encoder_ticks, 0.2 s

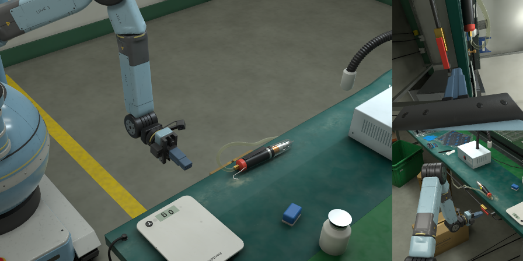R joints -54 62 -8 116 49 -77 92, 744 381 738, 99 0 -11, 11 0 99, 0. Camera 1594 -306 1689, -61 52 -60, 64 77 1
1439,2750,1956,3363,2608,1176,3097,0

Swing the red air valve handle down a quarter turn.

1451,2754,1950,3347,2595,1187,3093,0
